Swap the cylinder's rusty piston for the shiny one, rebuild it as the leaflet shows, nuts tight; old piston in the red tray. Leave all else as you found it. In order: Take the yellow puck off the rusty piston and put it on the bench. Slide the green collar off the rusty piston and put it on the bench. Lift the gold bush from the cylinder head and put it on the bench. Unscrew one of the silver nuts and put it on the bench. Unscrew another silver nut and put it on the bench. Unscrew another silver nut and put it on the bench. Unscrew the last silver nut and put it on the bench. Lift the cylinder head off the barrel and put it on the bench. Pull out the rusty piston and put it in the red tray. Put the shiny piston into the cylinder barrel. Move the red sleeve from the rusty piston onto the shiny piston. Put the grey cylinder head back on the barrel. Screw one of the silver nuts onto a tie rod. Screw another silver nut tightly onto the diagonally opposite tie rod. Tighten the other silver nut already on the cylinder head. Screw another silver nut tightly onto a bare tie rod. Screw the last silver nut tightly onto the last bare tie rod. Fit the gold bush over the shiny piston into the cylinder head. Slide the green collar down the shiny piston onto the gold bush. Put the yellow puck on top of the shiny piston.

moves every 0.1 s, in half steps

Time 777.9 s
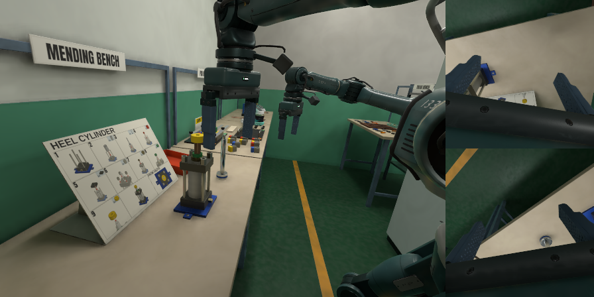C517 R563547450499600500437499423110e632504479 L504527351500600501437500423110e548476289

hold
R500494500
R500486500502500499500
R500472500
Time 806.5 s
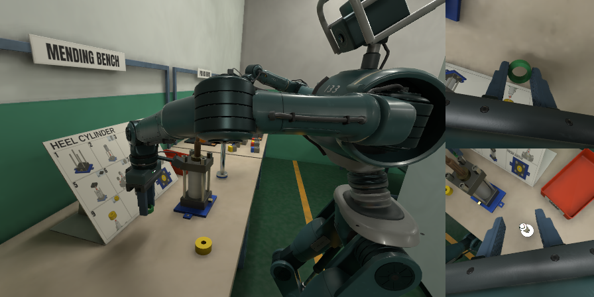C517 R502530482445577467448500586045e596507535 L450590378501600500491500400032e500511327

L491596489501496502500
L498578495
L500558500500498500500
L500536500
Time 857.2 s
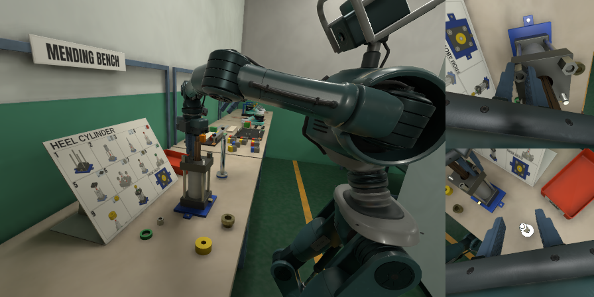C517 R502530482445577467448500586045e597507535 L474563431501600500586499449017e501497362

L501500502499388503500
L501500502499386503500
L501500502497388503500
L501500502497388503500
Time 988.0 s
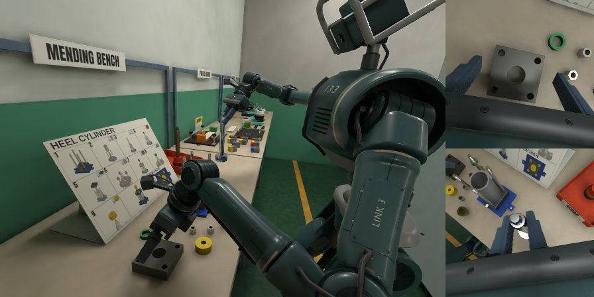C517 R499538464446577466446500584020e584514533 L463593355452587512524500597107e543567301

R486428423
R484428424
R487428425
R487428425e429454457
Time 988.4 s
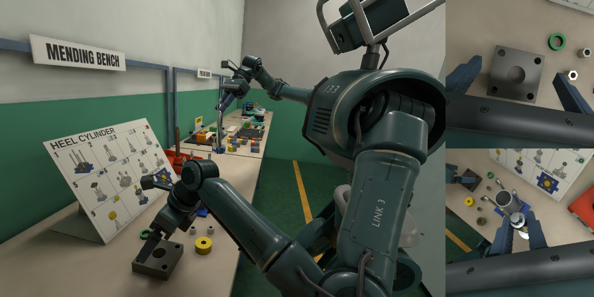C517 R496523447446577466446500584020e567508526 L463593355452587512524500597107e543567301

R487428425e433450453
R488434429e442454451
R490444437e451460454
R491468449e464474463
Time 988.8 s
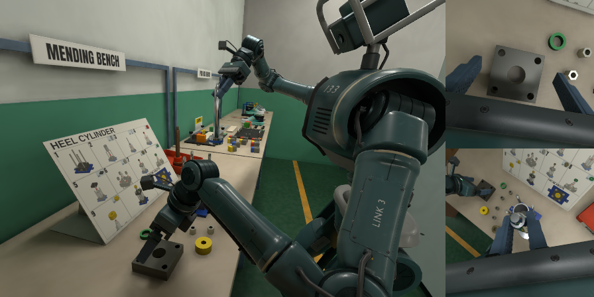C517 R493511432446577465446500584020e554498516 L463593355452587512524500597107e543567301

R496494465e479486477
R498514481
R501516493
R502512499
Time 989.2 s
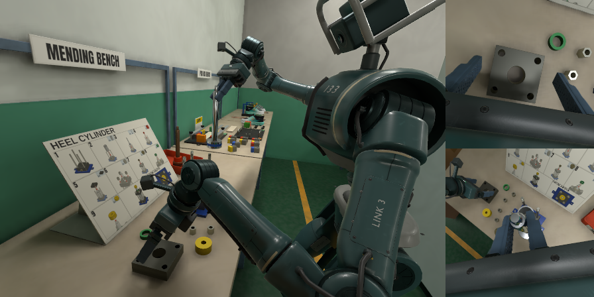C517 R493514429446577465446500584020e551497513 L463593355452587512524500597107e543568301

hold
hold
hold
R493496494
R480498485
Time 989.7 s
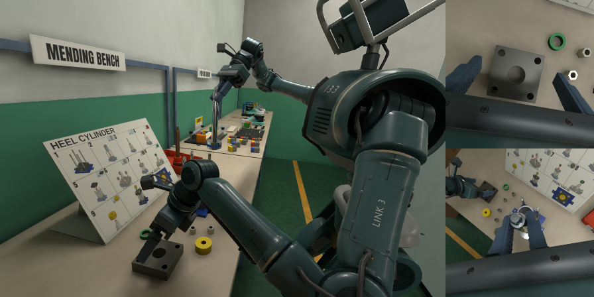C517 R492515428446577465446500584020e550497512 L463593355452587512524500597107e543567301

R459500472
R446504460
R447516464
R461530471
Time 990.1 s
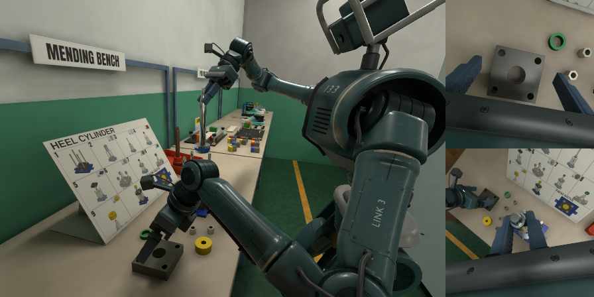C517 R482517421446577465446500584020e543498505 L463593355452587512524500597107e543567301

R479542487
R496548495
R503542501
R504528500
